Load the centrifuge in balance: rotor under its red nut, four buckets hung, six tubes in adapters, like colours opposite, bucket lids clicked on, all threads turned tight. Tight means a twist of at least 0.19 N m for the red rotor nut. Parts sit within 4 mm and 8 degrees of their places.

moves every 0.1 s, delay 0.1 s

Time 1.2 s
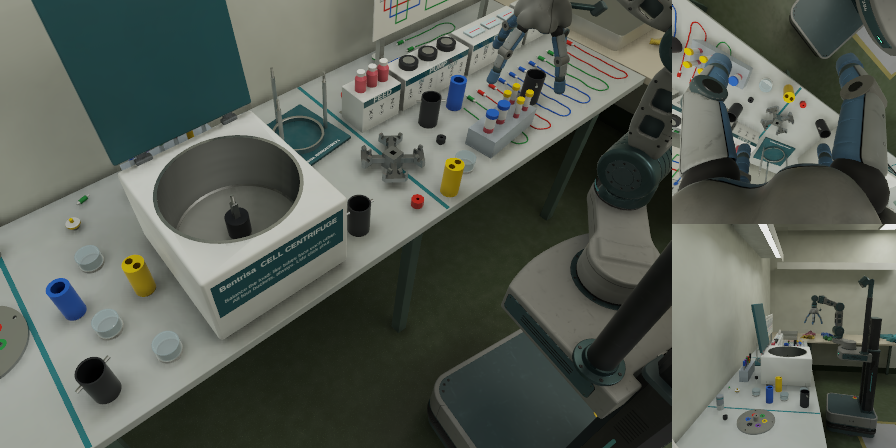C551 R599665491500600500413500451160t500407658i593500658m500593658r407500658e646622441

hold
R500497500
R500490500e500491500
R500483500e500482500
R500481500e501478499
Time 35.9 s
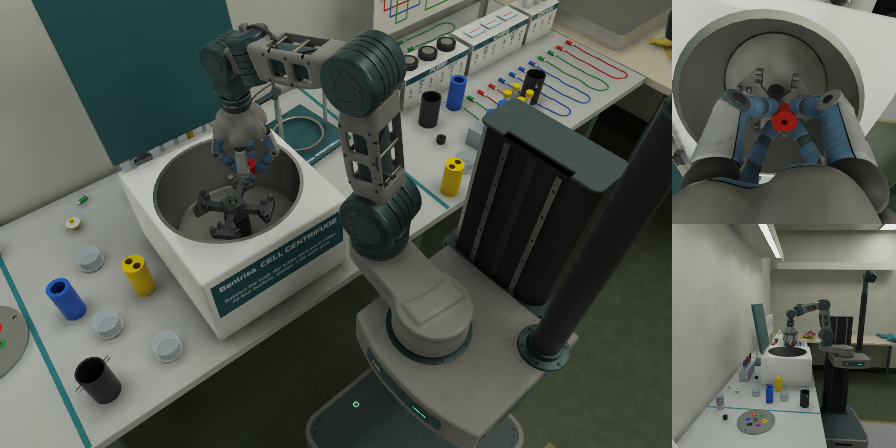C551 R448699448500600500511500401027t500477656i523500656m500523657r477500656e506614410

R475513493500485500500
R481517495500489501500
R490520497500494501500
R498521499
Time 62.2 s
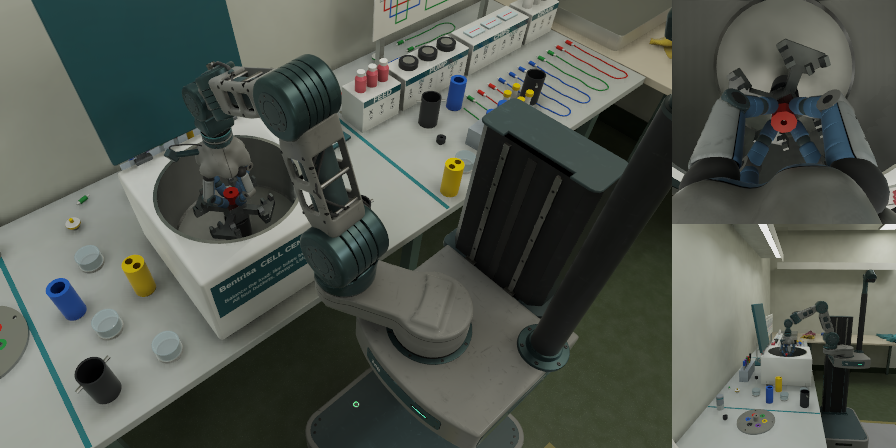C551 R440716446500600500564500576028t500476656i523500656m500523656r477500656e485617400

R500498500500555500500
R500498500500555500500
R500498500500551500500t500512494i479500489m500480490r520500489
R500498500500533500500t500504498i493500497m500493497r507500497
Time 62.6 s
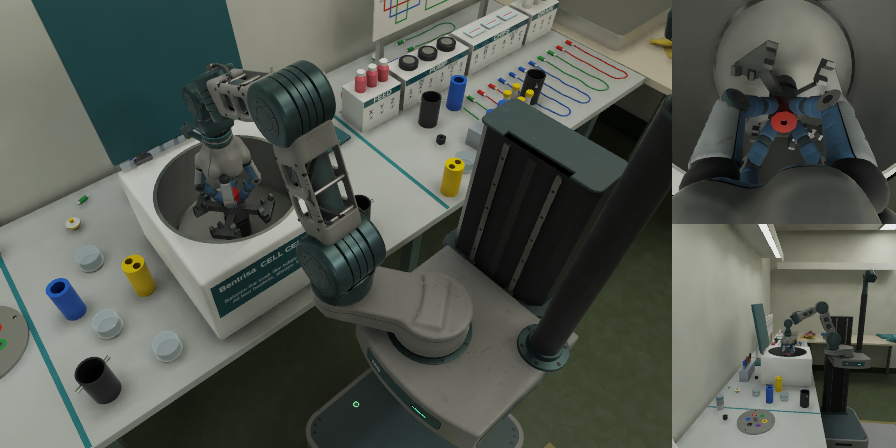C551 R440716446500600500600500506028t500477656i523500656m500523656r477500656e483618398

Rt500499500i501500500m500501500r499500500
R500498500501502500500t500497500i503500500m500503500r497500500
R500498500500496500500t500496500i504500500m500504500r496500500
R501499499500477500500e504498504
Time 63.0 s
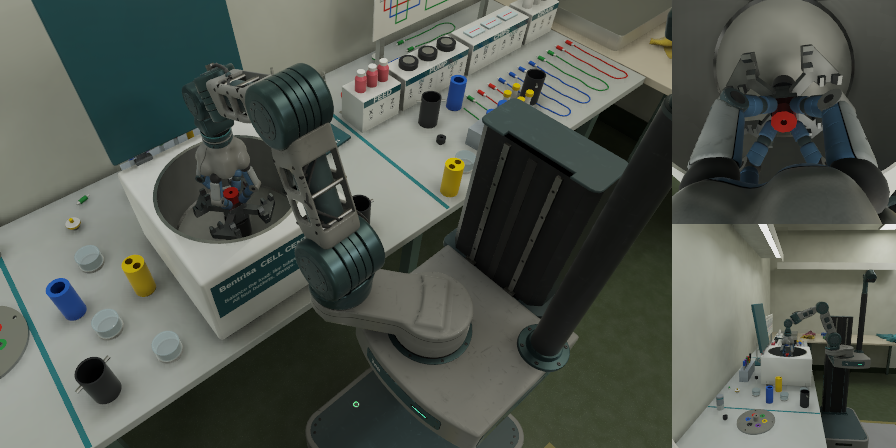C551 R440715446500600500597500477033t500474656i525500657m500526657r474500657e483618397

R501501500500456500500i504500500r497500500
R501501500500446500500t500498500i504500500m500502500r496500500
R500500499500444500500t500497501m500503501
R500500499500443500500i503500501r497500501
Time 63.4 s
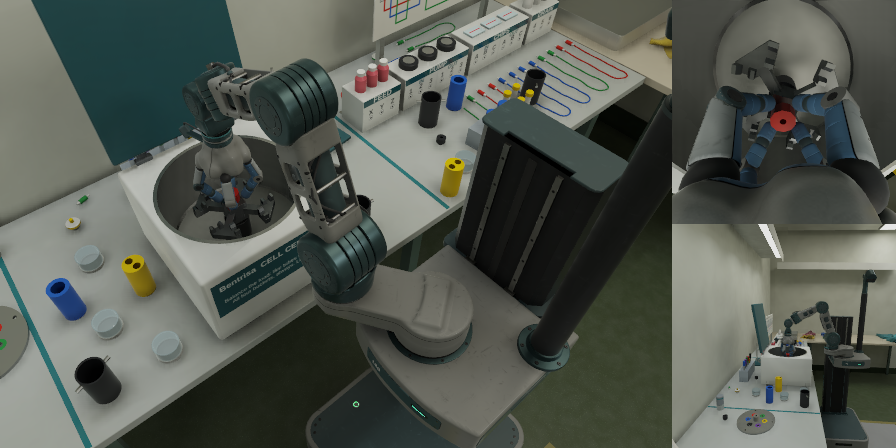C551 R441715446500600500596500529038t500471656i529500657m500529656r471500657e484618398

R500500500499443500500
R500500500499444500500
R500500500500444500500m500501500
R500500500500444500500e507499507
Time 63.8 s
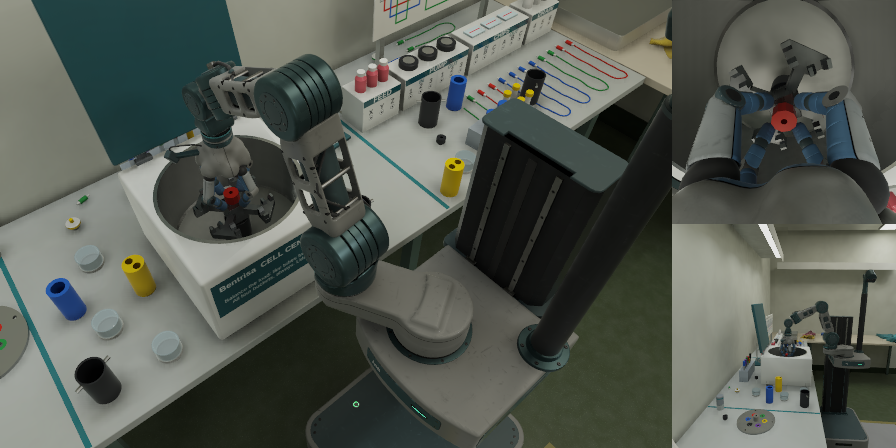C551 R440715446500600500543500590043t500469657i532500658m500531657r468500658e486617400

R500499500500444500500
R501500501500444500500
R500500500500443500500
R500500499500443500500
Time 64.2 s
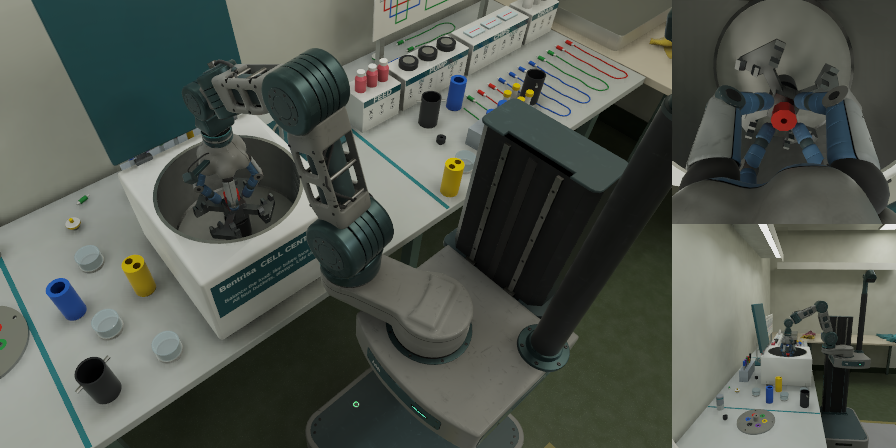C551 R441715446500600500453500588044t500469657i532500658m500532657r468500658e489617404

R500500500500444500500
R500500500500444500500
R500500500500444500500
R500499500500444500500
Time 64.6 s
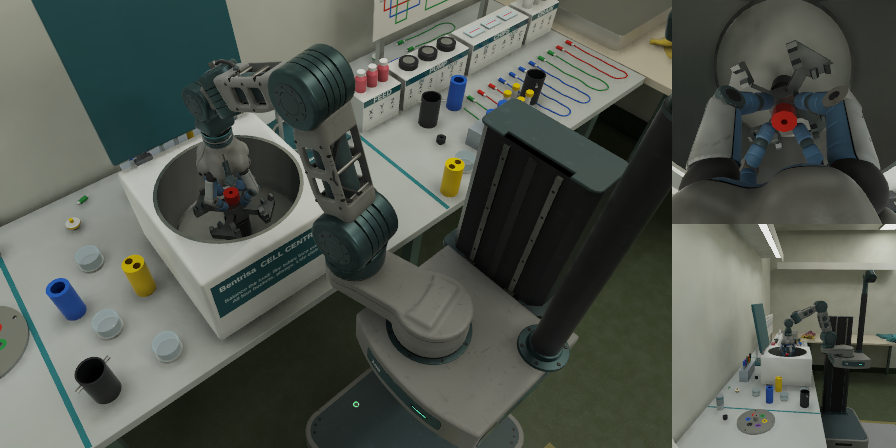C551 R440715446500600500406500535044t500469657i532500658m500532657r468500658e490617406

R500499500500444500500e506500509
R500500500500443500500
R500500500500443500500
R500500500500444500500
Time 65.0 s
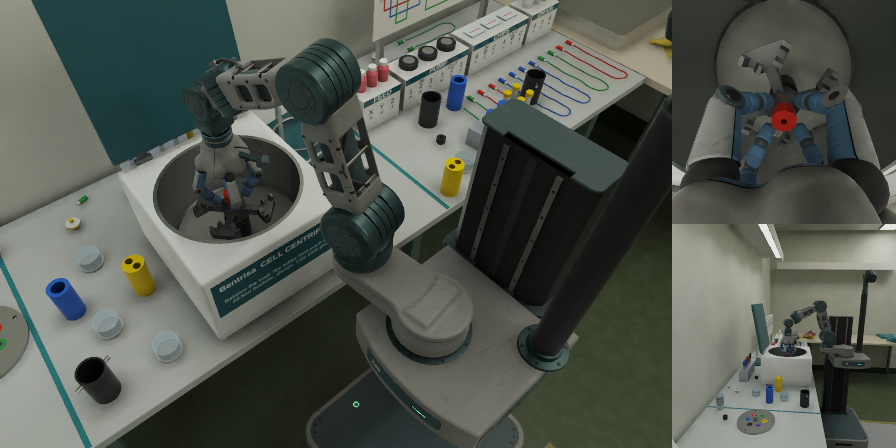C551 R441715446500600500411500454044t500469657i532500658m500532657r468500658e493617409

R500500499500444500500
R501500500500444500500
R500500500500448500500
R500500500500467500500
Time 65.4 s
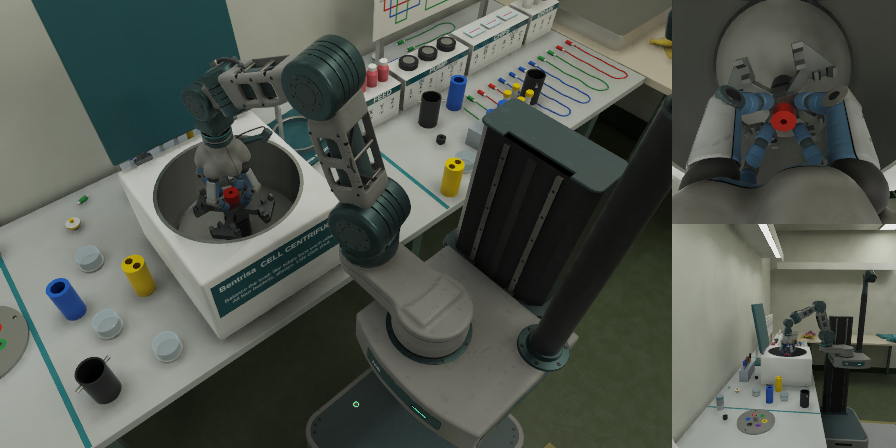C551 R441715446500600500474500403044t500469657i532500658m500532657r468500658e495617412

R500500500500487500500
hold
hold
Rt500504500i494500500m500496500r506500500
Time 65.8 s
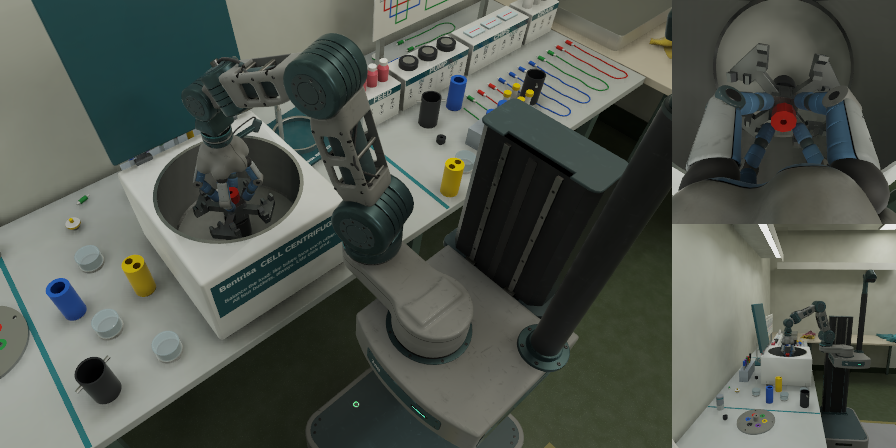C551 R441715446500600500504500400044t500469657i532500658m500532657r468500658e495617412

R500500500500501500500
Rt500504501i494500500m500496501r506500500
Rt500504501i495500500m500496501r506500500
R499500500500501500500t500505500i496500500m500495500r504500500
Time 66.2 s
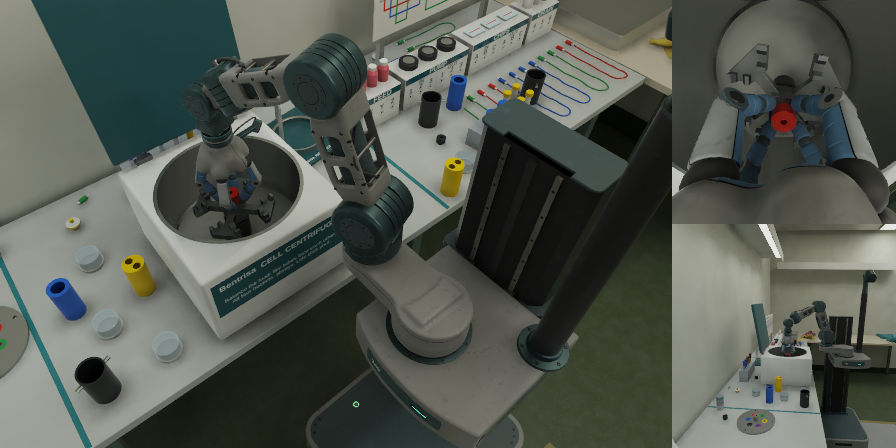C551 R441715446500600500503500400036t500473658i526500658m500528658r474500658e495617412

R500500500500505500500t500503498i496500498m500496498r504500498
R500500500500523500500t500506497i489500495m500490495r511500495
R500500500500543500500
R500499500501553500500t500507497i487500494m500488495r514500494
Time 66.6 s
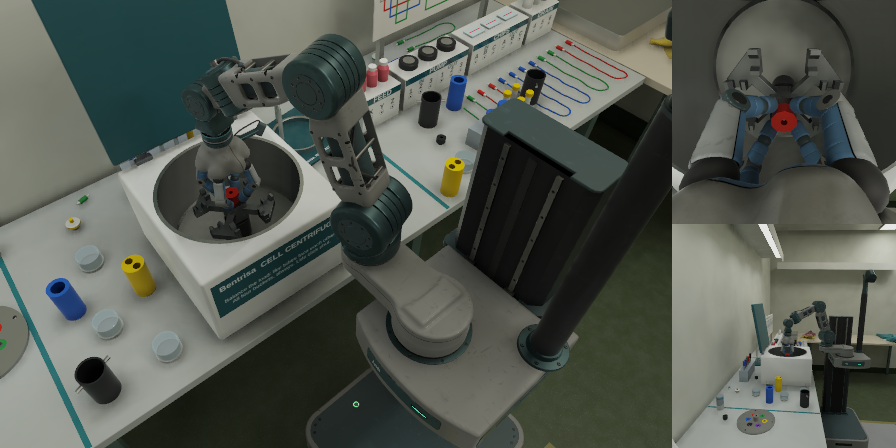C551 R440716446500600500480500402030t500476657i523500657m500525657r476500657e495617412

R500499500501555500500t500512495i480500490m500481491r520500490e498499495
R500499500500555500500t500514493i476500487m500477488r524500487
R500499500500555500500t500515493i475500486m500477488r525500486
R500499500500555500500t500514493
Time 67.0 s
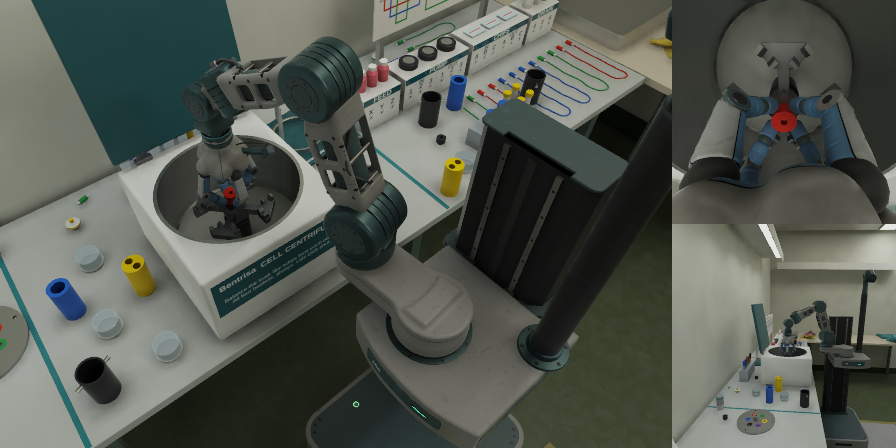C551 R440716446500600500416500446028t500477656i523500657m500524657r477500657e493617410

R500498500500555500500
R500498500500555500500i475500486r525500486
R500498500500556500500
R500498500500556500500
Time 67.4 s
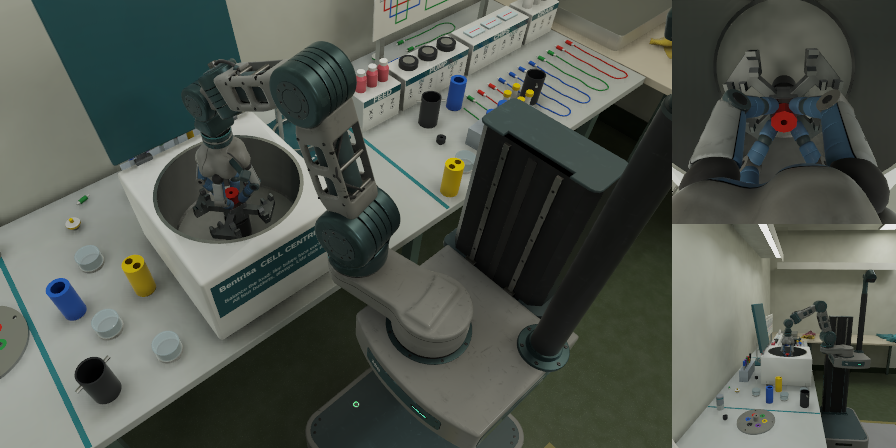C551 R440716446500600500403500524027t500477656i523500657m500523657r477500657e491617407

R500498500500555500500
R500498500500555500500
R500498500500553500500
R500498500500541500500
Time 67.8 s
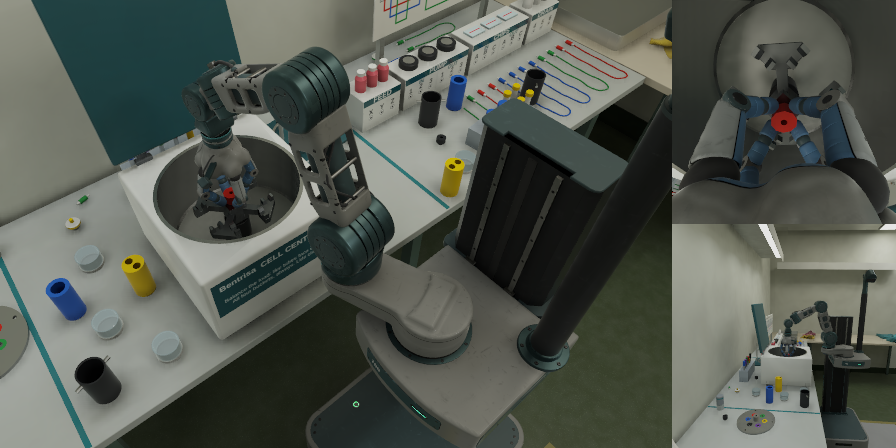C551 R440716446500600500451500587027t500477656i523500657m500523657r477500657e488617404

R500498500501528500500
R500498500501522500500
R500498500500519500500
R500498500500512500500
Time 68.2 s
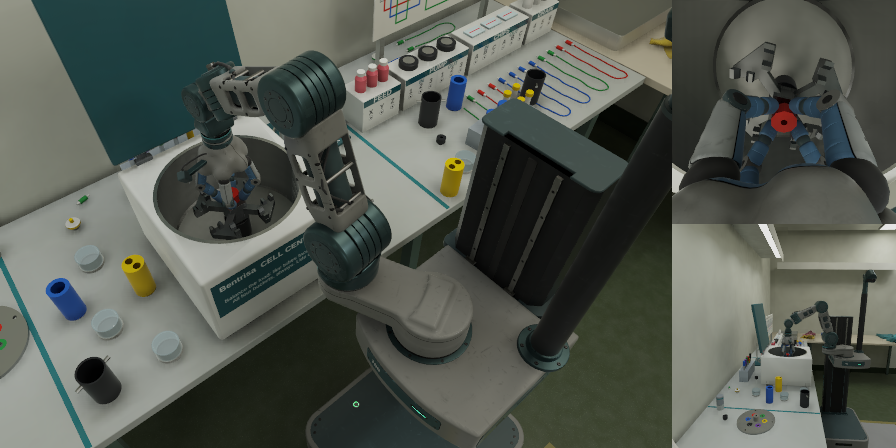C551 R440716446500600500490500600027t500477656i523500657m500523657r477500657e487617402

R500498500500505500500
Ri474500485m500477487r526500485
hold
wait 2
R500497500
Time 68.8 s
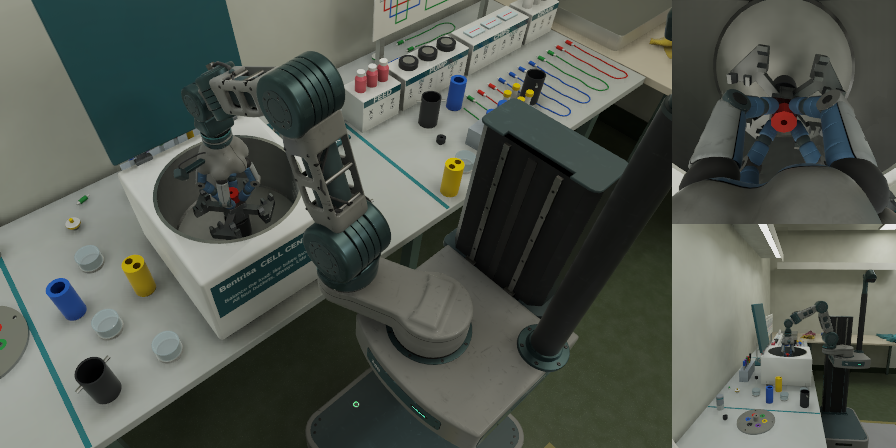C551 R440716446500600500497500600027t500477656i523500657m500523656r477500657e487617402

R500496500
Re504499502
hold
hold
hold
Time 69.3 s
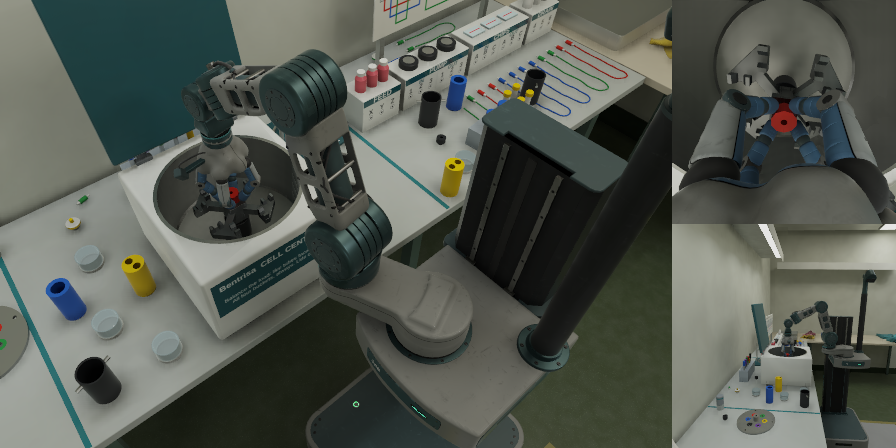C551 R440716446500600500497500600027t500477656i523500657m500523656r477500657e487617402

R500500499500500500500
hold
hold
hold
R500500500500500500500
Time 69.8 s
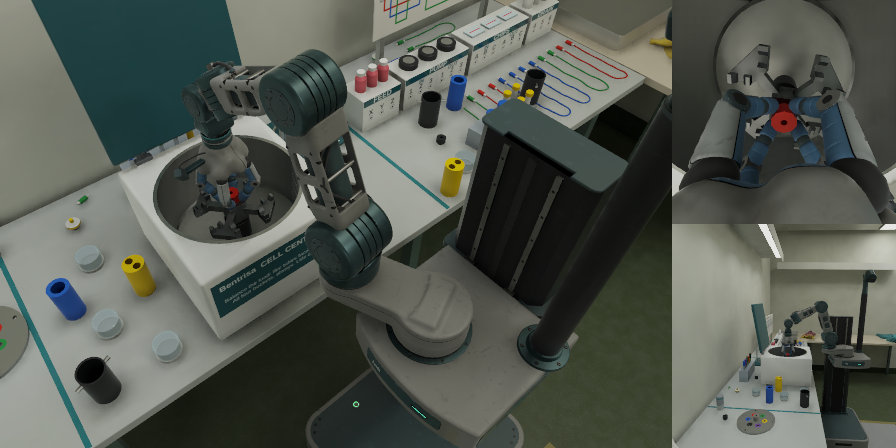C551 R440716446500600500496500600027t500477656i523500657m500523656r477500657e487617402

hold
hold
hold
R500498500500502500500t500510495i481500490m500483492r519500490
R500496500500503500500t500503499i494500498m500495498r506500498
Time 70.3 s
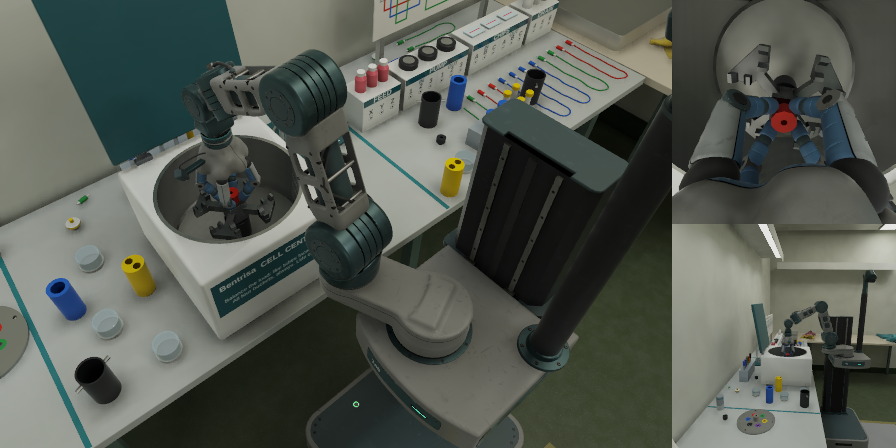C551 R440716446500600500496500600027t500477656i523500657m500523656r477500657e487617402

Rt500499500i501500500m500501500r499500500
Rt500497500i503500500m500503500r497500500
Rt500495500i506500500m500505500r494500500
Rt500494500i507500500m500506500r494500499
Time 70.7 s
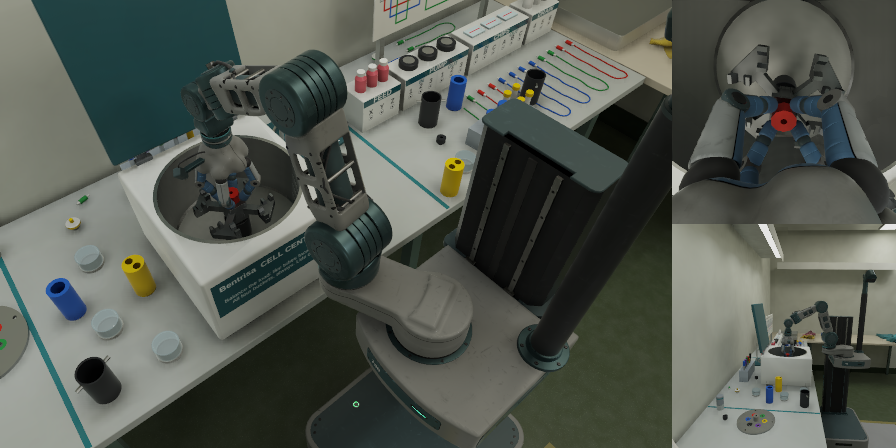C551 R440715446500600500498500600032t500475657i525500657m500526657r474500658e487617402

Rt500495501i505500500r495500500
hold
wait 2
R500501500
R501502500
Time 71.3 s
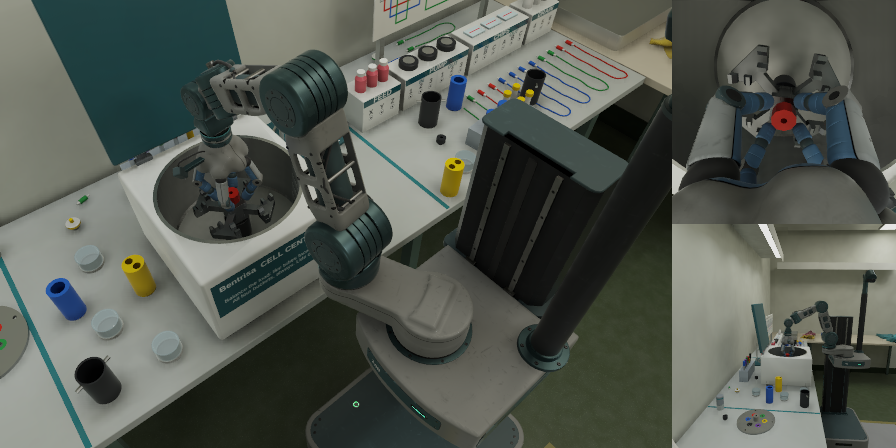C551 R440715446500600500498500600044t500469657i531500657m500531657r469500657e487617402

hold
hold
hold
R500486500
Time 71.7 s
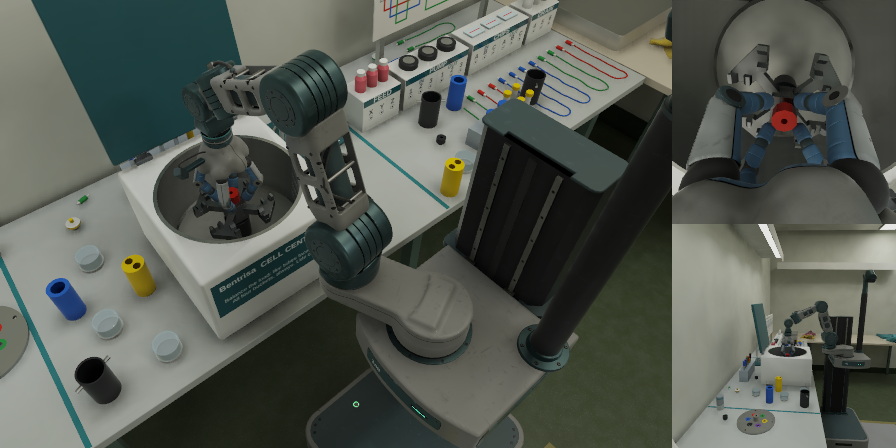C551 R441715446500600500498500600044t500469657i531500657m500531657r469500657e487617402

R501473500t500494500i507500500m500506500r494500500
R507469501500496500500t500482500i519500500m500518500r482500500
R516472503500491500500t500481500i520500500m500520500r480500500
R524477506500486500500r485500500
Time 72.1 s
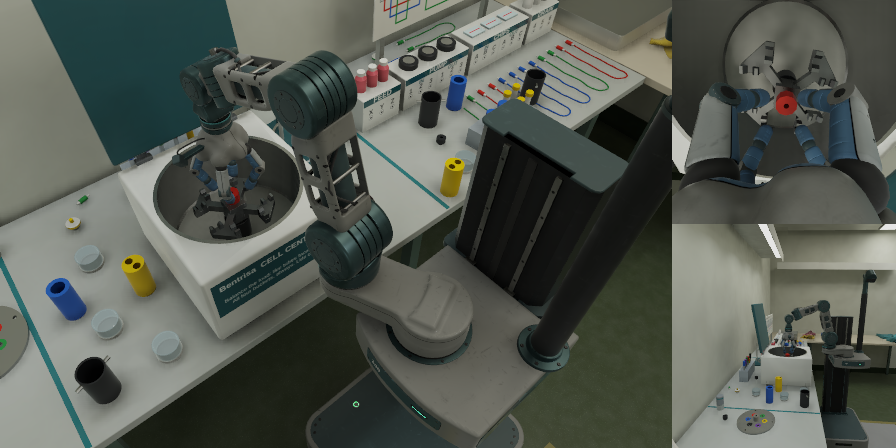C551 R443705446500600500494500600065t500457658i542500657m500541657r459500658e491616400

R531483507500482500500m500507500
R534488508499481500500t500498500
R535491508499481499500
R535493508500481499500
